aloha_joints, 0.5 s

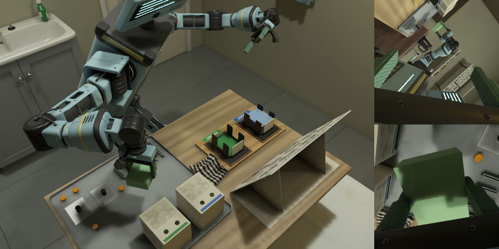R joints 115 111 -73 121 -82 100 102, 280 -544 161, 0 0 -100, -100 1 0, 75. L joints 99 42 -49 68 -36 94 -129, 557 202 253, -29 -93 -20, 49 -33 81, 110. Torso joints 365. Base. Camera 637 -1148 1029, -21 69 -69, 96 26 -4
[1.724, 0.725, -0.863, 1.181, -0.633, 1.641, -2.260, 1.00, 2.009, 1.943, -1.271, 2.118, -1.428, 1.743, 1.773, 0.68, 0.365, 0.000, 0.000, 0.000]

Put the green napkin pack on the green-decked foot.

[1.722, 0.725, -0.863, 1.180, -0.633, 1.641, -2.263, 1.00, 1.978, 1.497, -1.217, 2.204, -1.425, 1.763, 1.884, 0.63, 0.367, 0.000, 0.000, 0.000]
